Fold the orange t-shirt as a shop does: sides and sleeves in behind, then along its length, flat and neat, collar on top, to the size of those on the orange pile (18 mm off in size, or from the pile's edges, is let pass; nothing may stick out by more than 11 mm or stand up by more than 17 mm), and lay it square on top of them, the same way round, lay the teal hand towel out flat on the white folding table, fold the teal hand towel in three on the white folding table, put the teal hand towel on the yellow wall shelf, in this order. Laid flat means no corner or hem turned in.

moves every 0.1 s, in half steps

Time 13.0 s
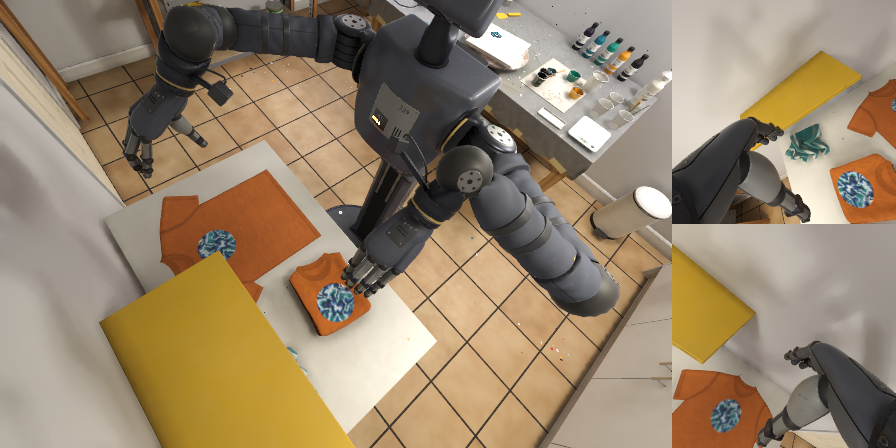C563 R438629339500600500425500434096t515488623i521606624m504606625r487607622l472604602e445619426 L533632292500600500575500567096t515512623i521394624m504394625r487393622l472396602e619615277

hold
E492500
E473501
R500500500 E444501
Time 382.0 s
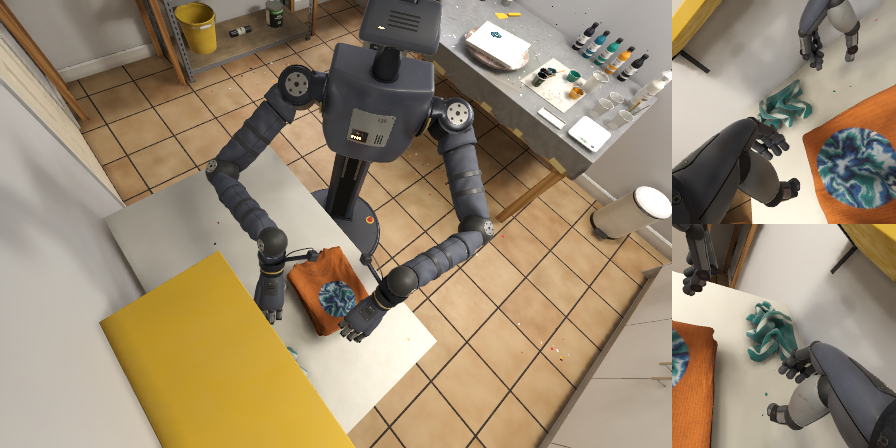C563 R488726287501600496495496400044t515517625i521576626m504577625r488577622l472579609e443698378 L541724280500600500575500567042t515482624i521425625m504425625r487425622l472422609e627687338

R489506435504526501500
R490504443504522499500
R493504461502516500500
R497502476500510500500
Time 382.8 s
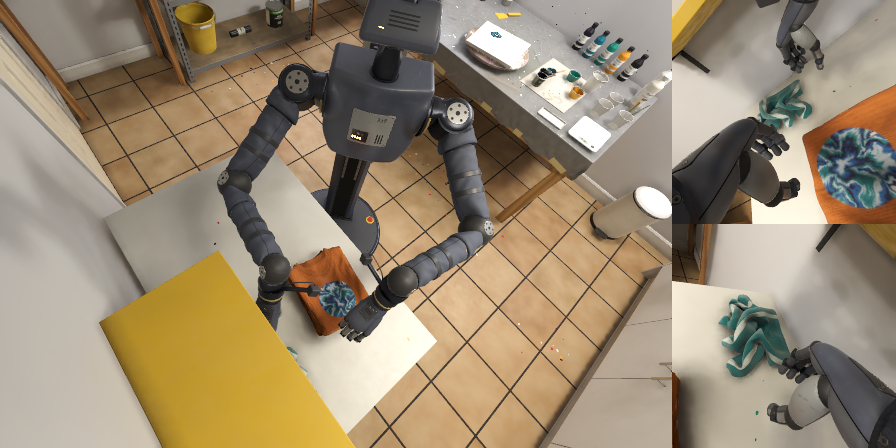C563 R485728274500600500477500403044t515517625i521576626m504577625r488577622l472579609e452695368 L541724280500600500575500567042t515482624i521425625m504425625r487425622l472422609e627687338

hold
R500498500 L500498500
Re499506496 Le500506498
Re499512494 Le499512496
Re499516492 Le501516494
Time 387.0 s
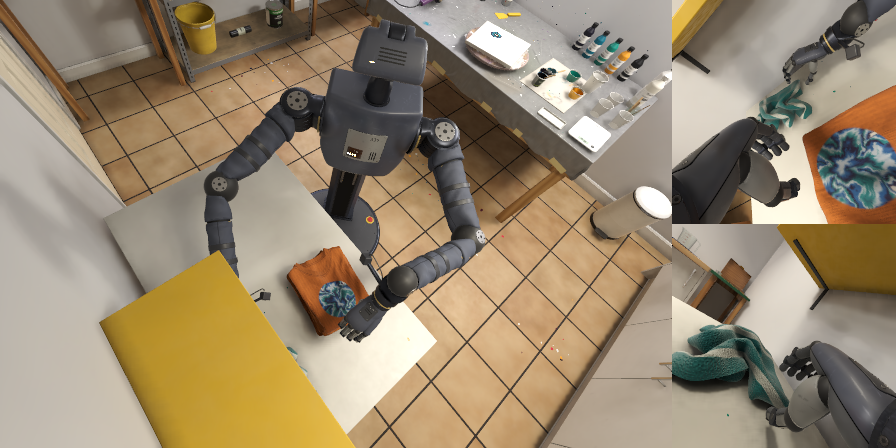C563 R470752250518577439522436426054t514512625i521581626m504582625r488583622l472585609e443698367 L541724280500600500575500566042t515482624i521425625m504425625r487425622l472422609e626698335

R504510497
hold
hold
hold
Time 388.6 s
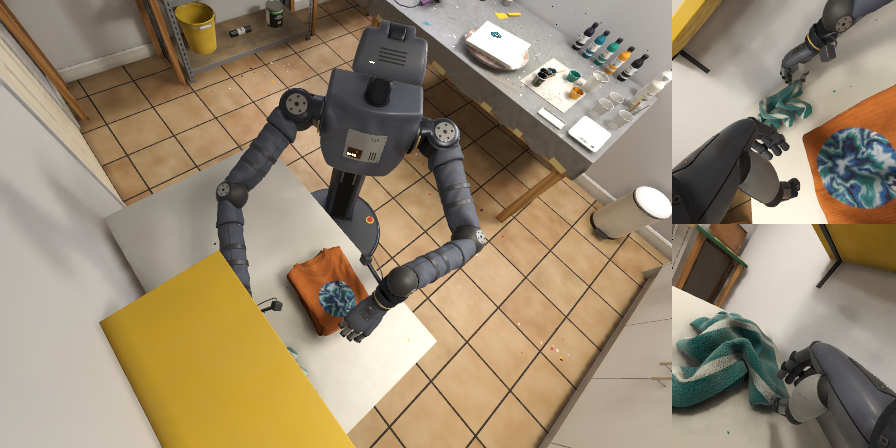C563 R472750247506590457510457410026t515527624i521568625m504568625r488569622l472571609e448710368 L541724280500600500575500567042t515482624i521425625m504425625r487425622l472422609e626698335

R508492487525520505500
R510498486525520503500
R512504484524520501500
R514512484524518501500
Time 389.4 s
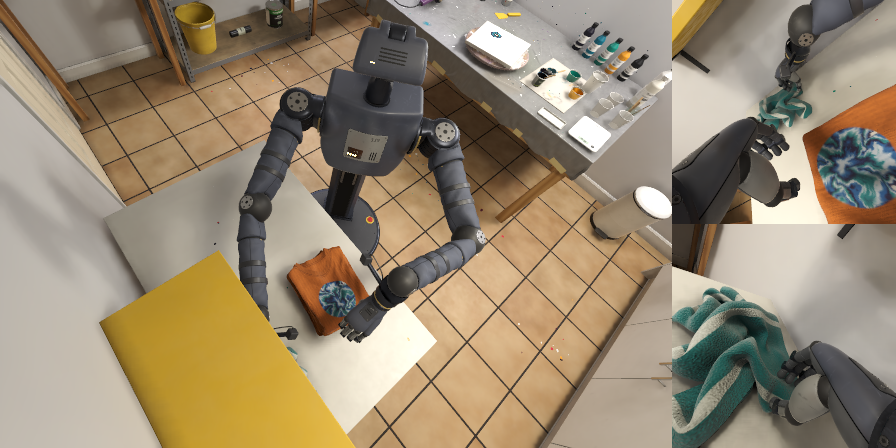C563 R475756243498599483489483402028t515526625i521568625m504568625r488569622l472571609e467703354 L542724280500600500575500566042t515482624i521425625m504425625r487425622l472422609e626698335

R500524500
R500516500
R500510500
Rt500499500
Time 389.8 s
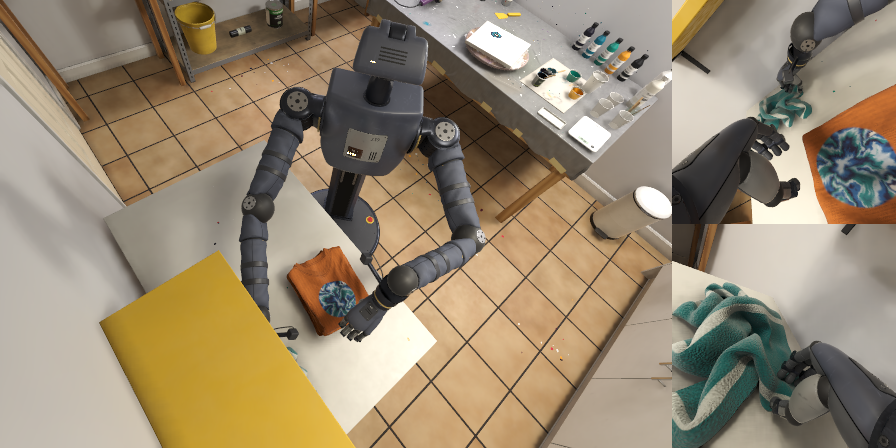C563 R475758243498599483489483402027t515526624i521568625m504568625r488569622l472571609e469704354 L542724280500600500575500566042t515482624i521425625m504425625r487425622l472422609e626698335

hold
hold
Rt500504500i500496500m500496500r500495500l500495500
R498508502i500495500m500495500r500494500
R499508504t500505500i500495500m500495500r500494500l501494500
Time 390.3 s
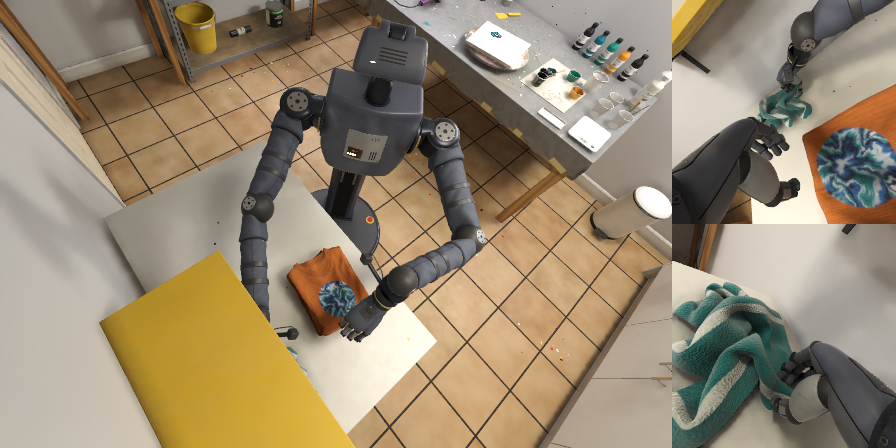C563 R475758244498599483489483402020t515529624i521564625m504564625r488564622l472566609e469704354 L542724280500600500575500566042t515482624i521425625m504425625r487425622l472422609e626698335

Rt500504500i500495500m500495500r500494500l501494500
R498506502t500503500i500495500m500495500r500494500l500494500
R499506504t500503500i500495500m500495500r500494500l500494500
Rt500504500i500495500m500495500r500494499l500494500
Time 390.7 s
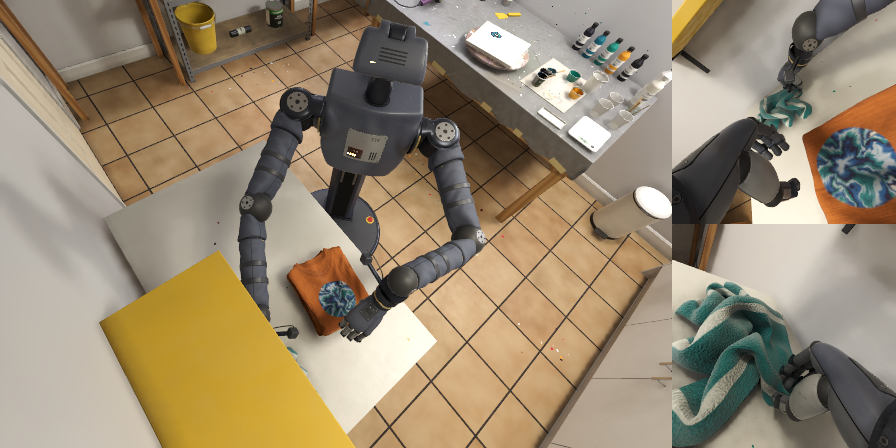C563 R475758244498599483489483402010t515533624i521559626m504558625r488557622l472558609e468704355 L542724280500600500575500567042t515482624i521425625m504425625r487425622l472422609e626698335

R498504500i500494500m500495500r500494499l500494500
Rt500504500i500494500m500495500r500494500l500494500
Rt500504500i500493499m500494499l500494500
Rt500505500i500493499m500494500r500495500
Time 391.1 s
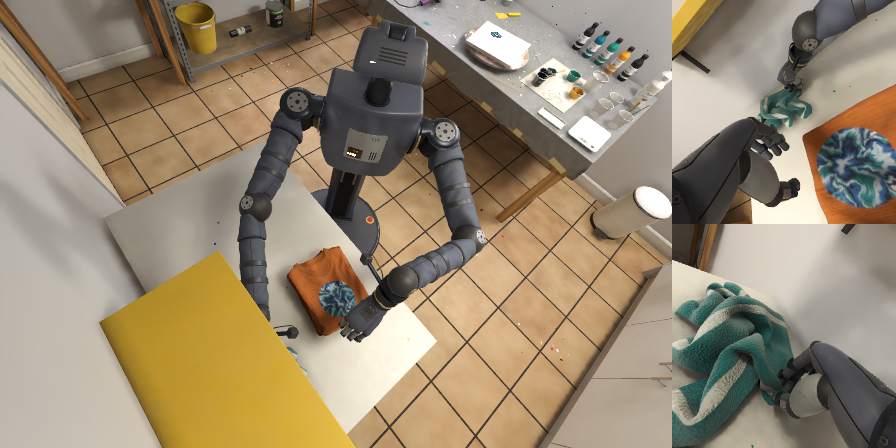C563 R475758244498599483489483402004t515534625i521554626m504553626r487550622l472551610e467704355 L542724280500600500575500567042t515482624i521425625m504425625r487425622l472422609e626698335

Rt500502499i500493498m500494499
Rt500504499i500495499m500498499
Rt502520494i499489496m500494497
Rt504534486i498482492m501491495
Rt506543478i497477489m501487493l500499500
hold
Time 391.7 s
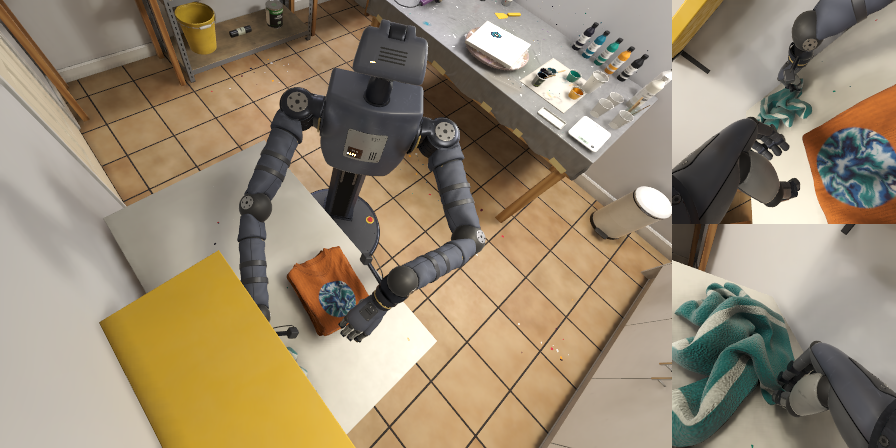C563 R475758244498599483489483402001t514536625i520552626m503552626r487547622l472549610e467704355 L542724280500600500575500566042t515482624i521425625m504425625r487425622l472422609e626698335

Ri498476488
hold
R500504502t506541478i497475488
R500498502498500500500
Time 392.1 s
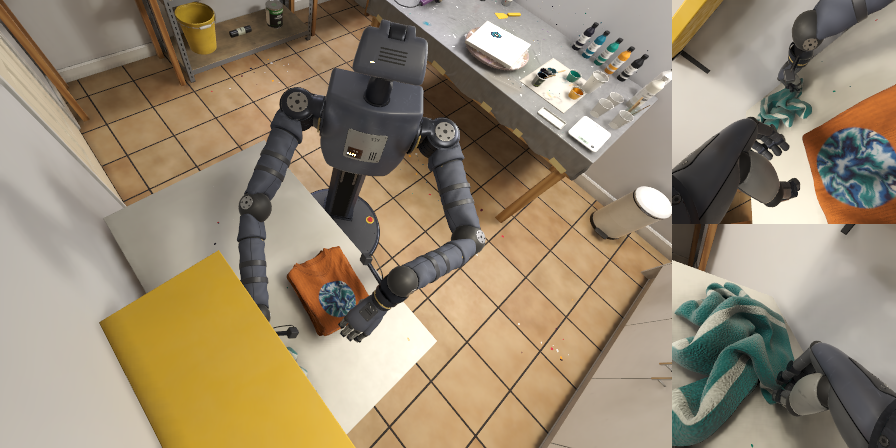C563 R475758244498598483489483402001t515536625i521552626m501551626r487547622l472549610e467704355 L541724280500600500575500566042t515482624i521425625m504425625r487425622l472422609e626698335

R499488504496500501500
R497474508494500501500m504487493
R494462513492500501500
R492458517490500501500
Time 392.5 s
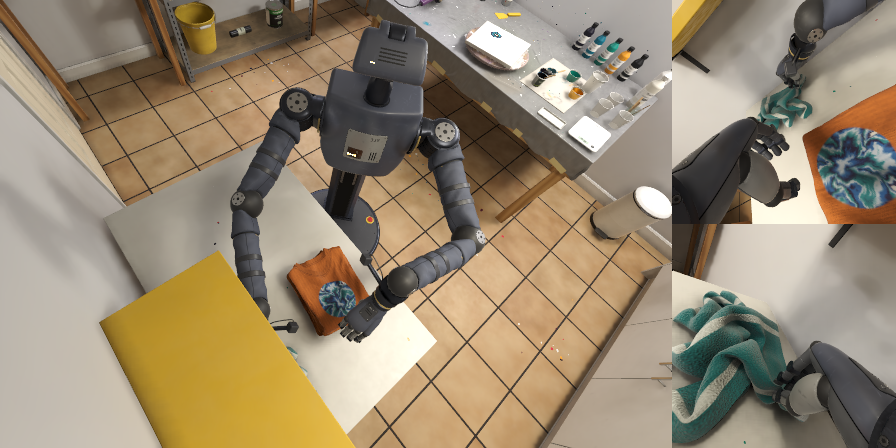C563 R474752246497597478489478403000t515536625i521552626m501551626r487547622l472549610e461705358 L541724280500600500575500566042t515482624i521425625m504425625r487425622l472422609e626698335

R491460519490500499500
R487464524490500499500
R484468530492500501500
R483470537492500501500
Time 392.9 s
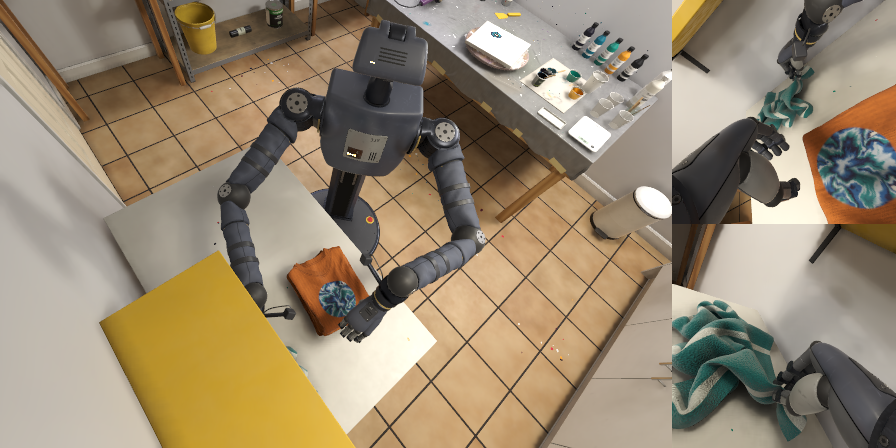C563 R472744252496596471489471405000t515536625i521552626m501551626r487547622l472549610e450706364 L541724280500600500575500566042t515482624i521425625m504425625r487425622l472422609e626698335

R479472539492500501500
R476476544492500501500t505541478e447496542
R474478546494500501500e448494545
R474486546494498499500
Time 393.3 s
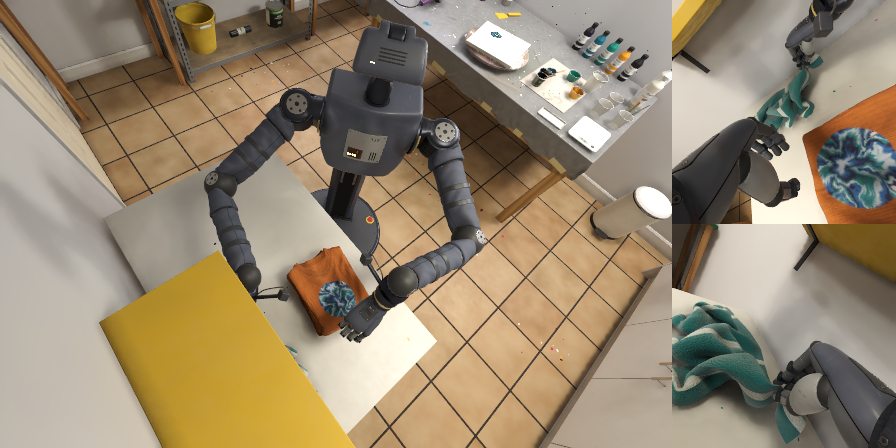C563 R466739261495594465489465407000t515537625i522553626m501551626r487547622l472549610e439706374 L541724280500600500575500566042t515482624i521425625m504425625r487425622l472422609e626698335

R477492539
R483494526496500501500
R492496515
hold
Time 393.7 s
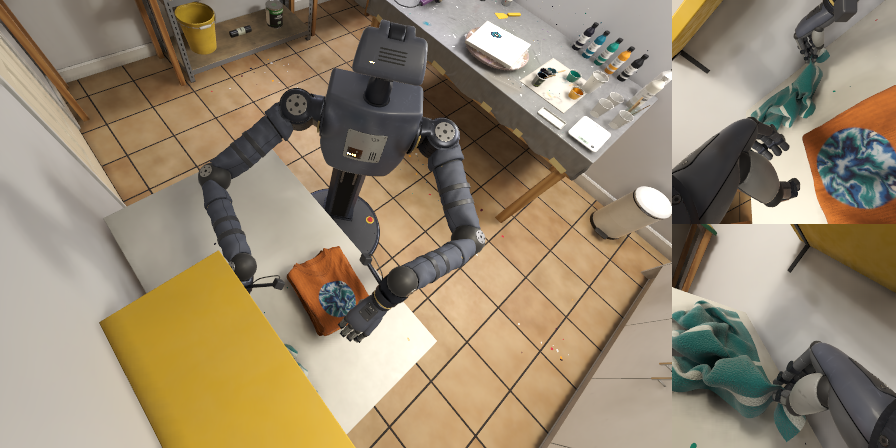C563 R463738266495593463490463408000t515537625i522553626m501551626r487547622l472549610e434707380 L541724280500600500575500566042t515482624i521425625m504425625r487425622l472422609e626698335

R500500502
hold
hold
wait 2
B500500497
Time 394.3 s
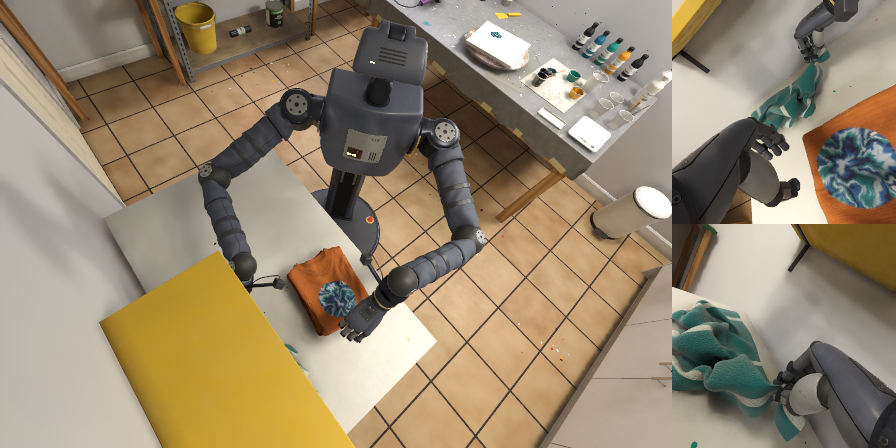C563 R463738267495593463490463408000t515537625i522553626m501551626r487547622l472549610e434707380 L541724280500600500575500566042t515482624i521425625m504425625r487425622l472422609e626698335

B500500488
B500500475
R494500501 L496500501 B500500462
B500500451
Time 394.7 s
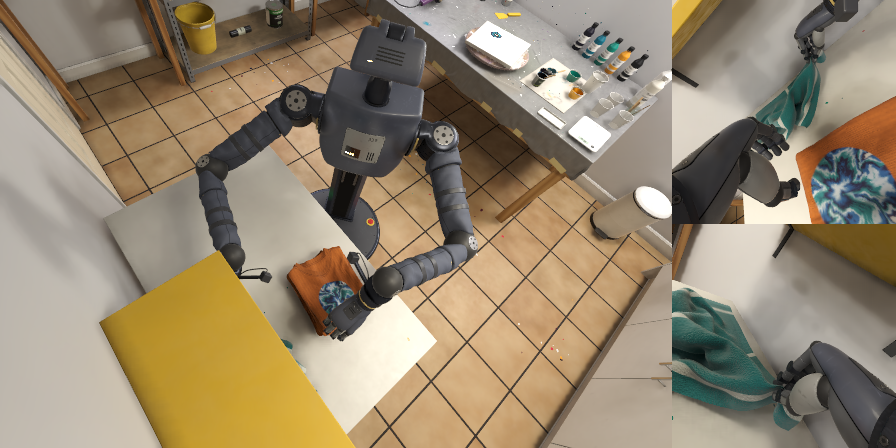C563 R449738275492593464482463409000t515537625i522553626m501551626r487547622l472549610e430707388 L528724282500600500580500560042t515482624i521425625m504425625r487425622l472422609e619698330

R495500503 L496500503 B500500442
L499498502 B500500435
L499498502 B500500430
B500500426
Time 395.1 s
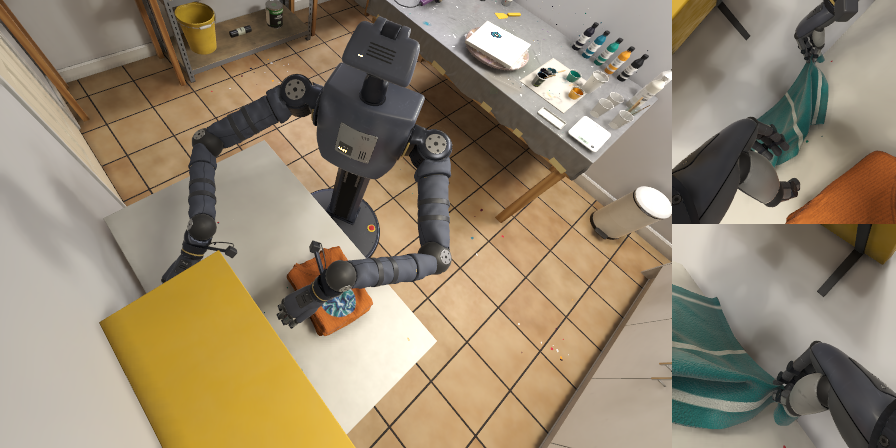C563 R418738299485593466464463414000t515537625i522552626m501551626r487547622l472549610e423707413 L497724290500600500590500543042t515482624i521425625m504425625r487425622l472422609e597698320

L498500501 B500500424
B500500424
B500500426
R501498502t506541478 B500500430
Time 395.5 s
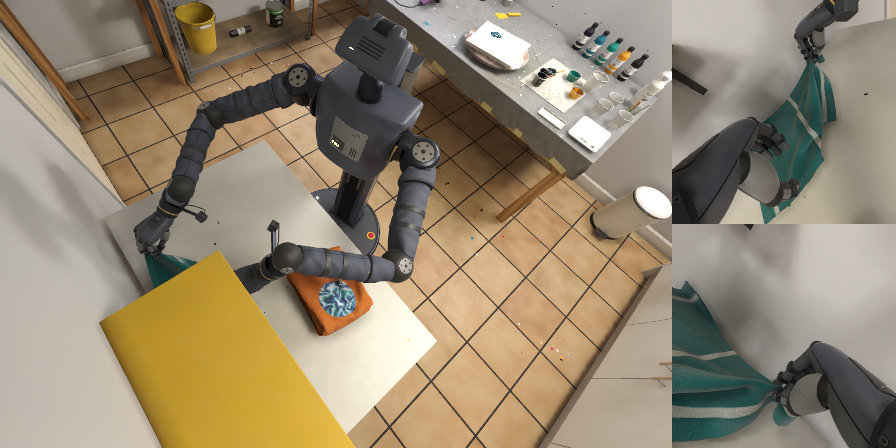C563 R390738333478593470446463425000t514537625i522552626m501551626r487547622l472549610e421707443 L464724306500600500598500521042t515482624i521425625m504425625r487425622l472422609e568698313

B500500437
B500500445
B500500455
R503500497 L503500497 B500500466
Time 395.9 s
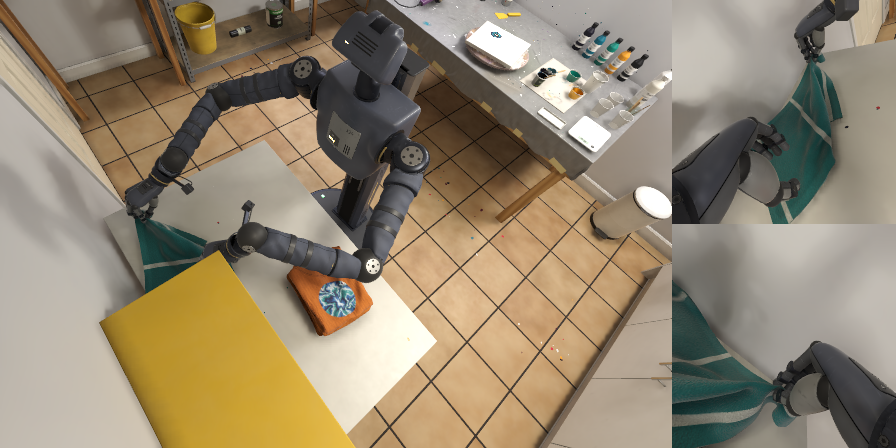C563 R376738358474593474435463434000t514537625i522552626m501551626r487547622l472549610e423707466 L446724321500600500600500506042t515482624i521425625m504425625r487425622l472422609e547698312

B500500478
R501498496 L503500497 B500500490
R501498496 L504500498
L504500498
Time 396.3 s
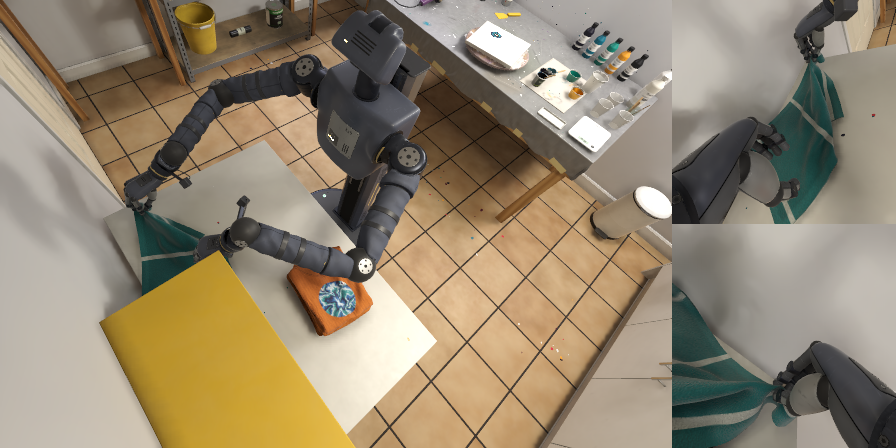C563 R374738365473593475433463436000t514537625i522552626m501551626r487547622l472549610e425707471 L442724325500600500600500502042t515482624i521425625m504425625r487425622l472422609e542698312

hold
hold
hold
B497500499
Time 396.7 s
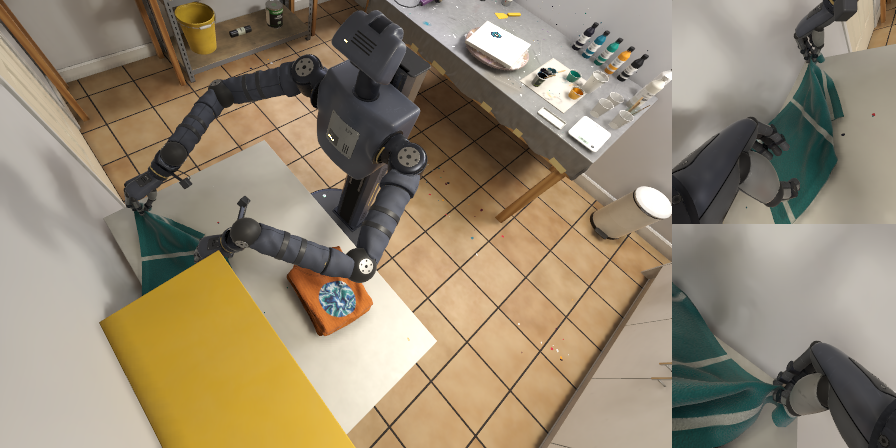C563 R374738365473593475433463436000t514537625i522552626m501551626r487547622l472549610e425707470 L442724325500600500600500502042t515482624i521425625m504425625r487425622l472422609e542698312

B486500495
B471500490
B460501487
B458501486
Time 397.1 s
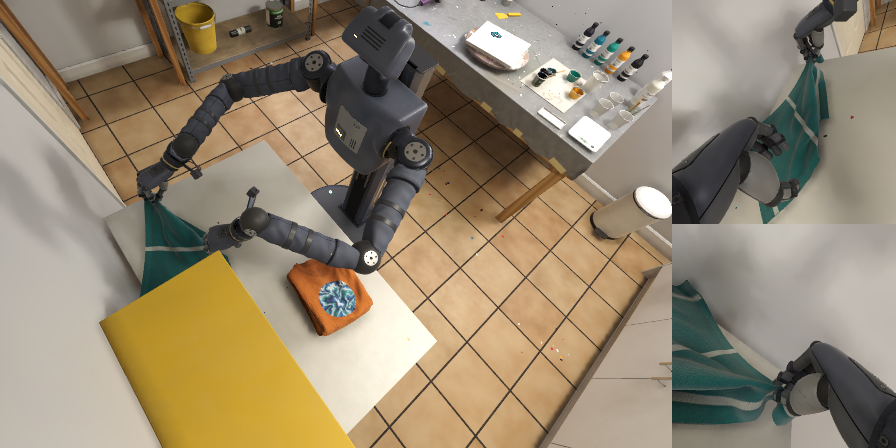C563 R381738379472593476430463438000t514537625i522552626m501551626r487547622l472549610e434707481 L448725337500600500600500499042t515482624i521425625m504425625r487425622l472422609e547698319

B465500489
B481500495
hold
hold
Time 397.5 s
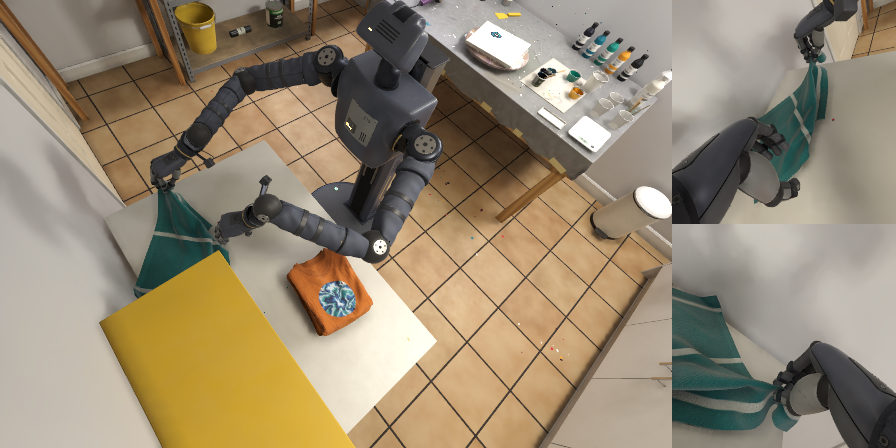C563 R387737386471593476430462439000t514537625i522552626m501551626r487547622l472549610e442707490 L453724343500600499600500498042t515482624i521425625m504425625r487425622l472422609e552698326

hold
hold
hold
hold
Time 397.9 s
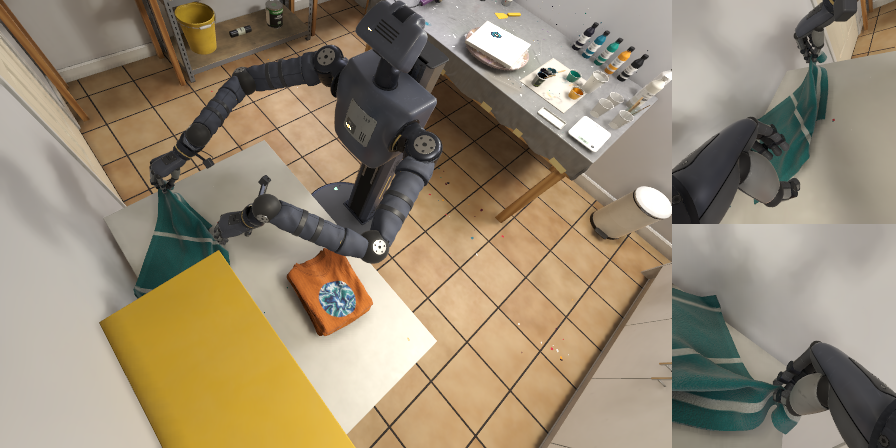C563 R386737386471593476430463439000t514537625i522552626m501551626r487547622l472549610e442707489 L453724343500600500600500498042t515482624i521425625m504425625r487425622l472422609e552698325

hold
hold
hold
hold
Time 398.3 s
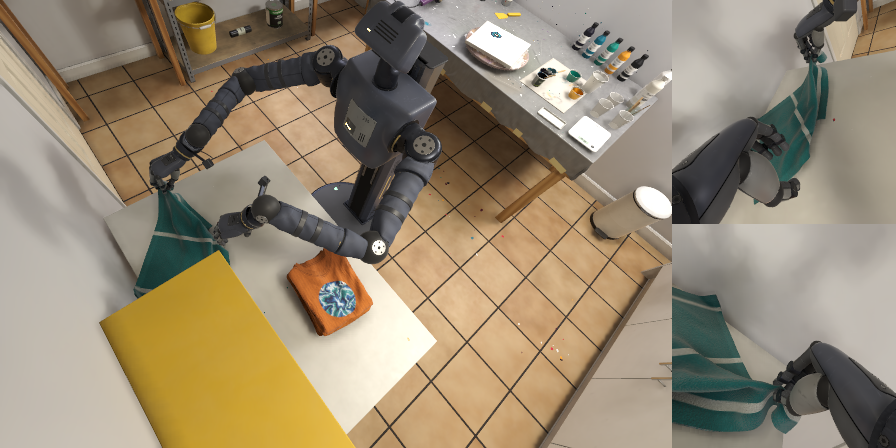C563 R386738386472593476430463439000t514537625i522552626m501551626r487547622l472549610e442707489 L453724343500600500600500498042t515482624i521425625m504425625r487425622l472422609e552698325

hold
R500498500 L500498500
R500488500e500488500 L500488500e500488500
R500476500e500476500 L500476500e500476500
